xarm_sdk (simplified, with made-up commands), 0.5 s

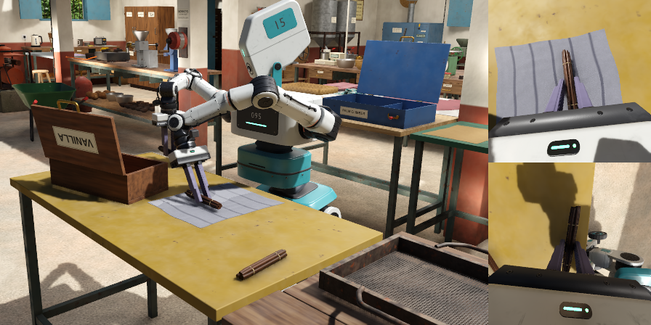R 251 -379 850, -1 -1 -100, -98 19 1, 24. L 485 79 826, 5 50 -86, 100 -10 0, 24. Base. Camera 1539 1243 1379, -70 -66 -27, -69 73 2
right.set_servo_cartesian([250.7, -379.3, 850.0, 179.5, -0.4, -100.8])
right.set_gripper_position(162)
left.set_servo_cartesian([484.7, 79.2, 825.8, -180.0, -30.2, 84.4])
left.set_gripper_position(162)
base.move(0.0, 0.0, 0.0)

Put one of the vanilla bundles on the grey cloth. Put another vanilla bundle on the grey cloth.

right.set_servo_cartesian([274.9, -321.6, 845.6, 181.5, -0.1, -99.7])
right.set_gripper_position(126)
left.set_servo_cartesian([485.0, 79.5, 818.1, -180.0, -30.0, 84.2])
left.set_gripper_position(243)
base.move(-0.1, 0.0, 0.0)
